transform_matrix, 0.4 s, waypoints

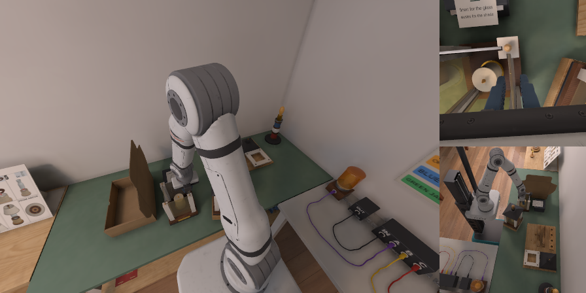R 435 108 148, 18 0 -98, 0 -100 0, 22. Base. Camera 1 117 799, 68 -29 -67, -39 -92 0
matrix: 0.983 -0.003 0.184 0.435 -0.003 -1.000 0.002 0.108 0.184 -0.002 -0.983 0.148; gripper: 0.022
base: 0.000 0.000 0.000

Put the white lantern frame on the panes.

matrix: 0.983 -0.003 0.186 0.434 -0.003 -1.000 0.002 0.108 0.186 -0.002 -0.983 0.155; gripper: 0.030
